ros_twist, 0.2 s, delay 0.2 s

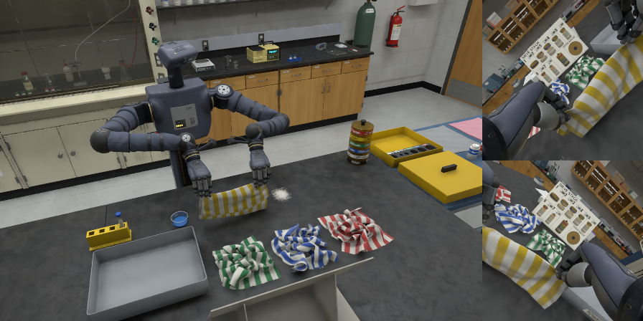R 599 -50 164, 24 2 -97, 97 6 24, 0, tips 14 43 124, 18 53 126, 3 49 125, -13 47 122, -27 49 110. L 605 157 143, 21 -6 -98, -94 28 -22, 0, tips 16 -37 125, 21 -52 126, 5 -49 126, -13 -47 121, -27 -49 109. Base. Camera 1549 -281 899, -79 31 -52, 40 92 -5

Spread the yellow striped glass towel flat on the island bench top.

right_twist: {linear: {x: 0.002, y: -0.001, z: 0.003}, angular: {x: 0.00, y: 0.00, z: -0.03}}
right_gripper: {position: 0.000}
right_thumb: {thumb_x: 0.000, thumb_y: 0.000, thumb_z: 0.000}
right_index: {index_x: 0.000, index_y: 0.000, index_z: 0.000}
right_middle: {middle_x: 0.000, middle_y: 0.000, middle_z: 0.000}
right_ring: {ring_x: 0.000, ring_y: 0.000, ring_z: 0.000}
right_little: {little_x: 0.000, little_y: 0.000, little_z: 0.000}
left_twist: {linear: {x: 0.019, y: 0.006, z: 0.025}, angular: {x: -0.01, y: -0.02, z: -0.01}}
left_gripper: {position: 0.000}
left_thumb: {thumb_x: 0.000, thumb_y: 0.000, thumb_z: 0.000}
left_index: {index_x: -0.002, index_y: -0.005, index_z: 0.000}
left_middle: {middle_x: 0.000, middle_y: 0.000, middle_z: 0.000}
left_ring: {ring_x: 0.000, ring_y: 0.000, ring_z: 0.000}
left_little: {little_x: 0.000, little_y: 0.000, little_z: 0.000}
cmd_vel: {linear: {x: 0.000, y: 0.000}, angular: {z: 0.00}}
